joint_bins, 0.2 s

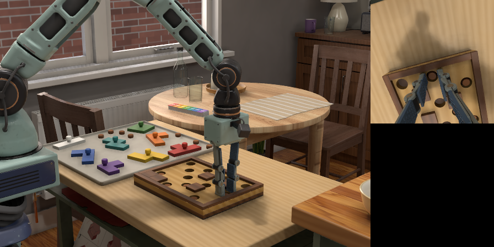R joints 26 40 -15 99 14 43 42, 438 -310 46, 0 1 -100, -100 1 0, 26. Torso joints 379. Base. Camera -434 -1195 578, 62 73 -29, 76 -65 -1

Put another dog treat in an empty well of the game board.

127 125 127 128 127 131 129 48 128 128 128 128
